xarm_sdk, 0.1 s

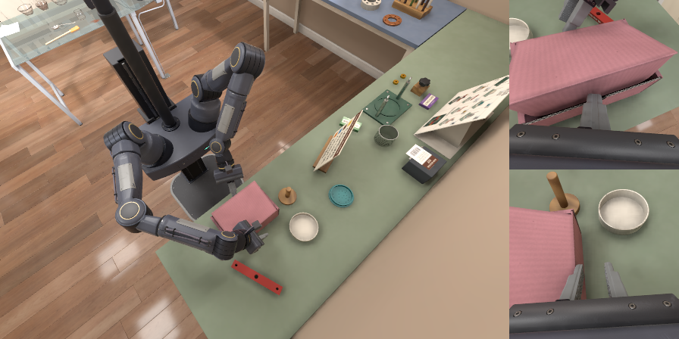R 656 -17 89, 5 62 -79, 100 -7 0, 31. L 470 -2 104, 61 -29 -74, -44 -90 0, 0. Base. Camera 835 -146 1028, -38 27 -88, 66 75 -5
right.set_servo_cartesian([655.5, -16.8, 89.3, 179.7, -38.2, 86.1])
right.set_gripper_position(237)
left.set_servo_cartesian([470.4, -2.1, 103.8, -179.9, -42.3, -26.0])
left.set_gripper_position(0)
base.move(0.0, 0.0, 0.0)

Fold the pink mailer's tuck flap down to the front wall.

right.set_servo_cartesian([654.5, -16.1, 88.4, 180.1, -38.2, 85.9])
right.set_gripper_position(244)
left.set_servo_cartesian([455.3, -2.3, 113.0, -180.1, -42.7, -25.8])
left.set_gripper_position(18)
